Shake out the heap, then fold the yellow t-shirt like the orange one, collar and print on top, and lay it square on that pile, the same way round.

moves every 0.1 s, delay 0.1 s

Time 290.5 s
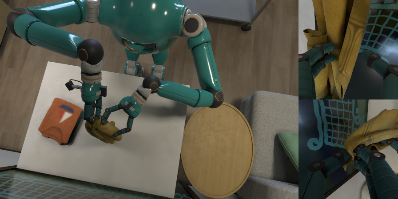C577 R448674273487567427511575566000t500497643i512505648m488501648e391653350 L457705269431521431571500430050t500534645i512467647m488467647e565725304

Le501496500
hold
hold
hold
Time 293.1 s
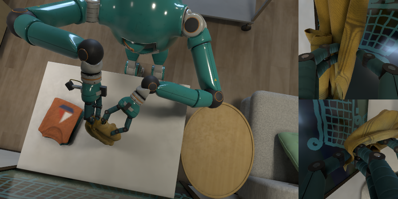C577 R448674273488567426511575566000t500497643i512505648m488501648e391653350 L456705269431521430571500430027t500523645i512479647m488478647e564724304

Lt500496500i500505500m500505500
Lt500496500i500505500m500505500
Lt500496500i500505500m500505500
Lt500496500i500505500m500505500
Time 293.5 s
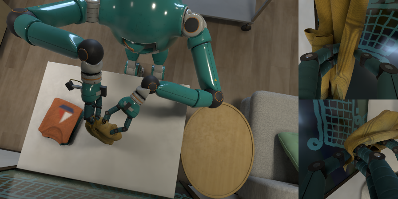C577 R448674273488567426511575566000t500497643i512505648m488501648e391653350 L456705269431521430571500430017t500518645i512485647m488484647e564724304

Lt500496500i500505500m500505500
Lt500496500i500505500m500505500
Lt500496500i500505500m500505500
Lt500496500i500505500m500506500
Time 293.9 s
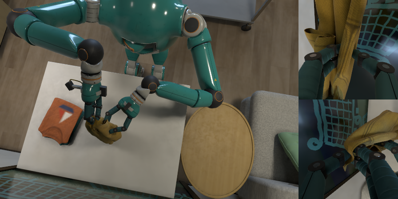C577 R448674273488567426511575566000t500497643i512505648m488501648e391653350 L456705269431521430571500430006t500513645i512490647m488490647e564724304

Lt500496500i500505500m500506500
Lt500496500i500506500m500506500
Lt500495500i500506499m500506499
Lt500495500i500505499
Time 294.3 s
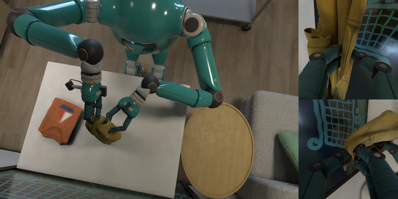C577 R448674273488567426511575566000t500497643i512505648m488501648e391653350 L456705269431521430571500430000t500510646i512495647m488495648e564724304

Lt500498499i500502499m500503499
Lt500486493i500511495m500512494
Lt500475485i500520489m500521488
Lt500467478i500527484m500527483
